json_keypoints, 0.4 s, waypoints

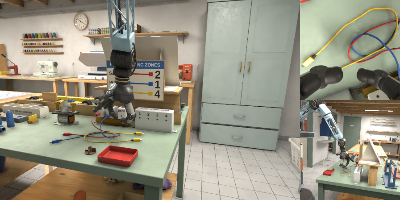R 772 117 84, 10 21 -97, 3 98 21, 21, tips 0 -24 157, 30 125 157, 0 21 160, -30 124 157. Camera 189 -426 334, 82 54 -20, 55 -84 1
{"arm": {"points": [759.7, 92.0, 200.6, 771.5, 96.4, 79.5, 772.6, 136.9, 88.1], "thumb": [0.0, -23.6, 157.3], "index": [30.3, 124.7, 157.0], "middle": [0.0, 21.2, 159.8], "ring": [-30.3, 124.2, 157.3]}}

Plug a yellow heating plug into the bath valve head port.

{"arm": {"points": [748.3, 58.0, 197.5, 757.3, 38.2, 77.6, 782.2, 71.2, 81.2], "thumb": [0.0, -23.3, 156.9], "index": [30.3, 124.7, 157.4], "middle": [0.0, 21.4, 160.0], "ring": [-30.3, 123.7, 157.9]}}
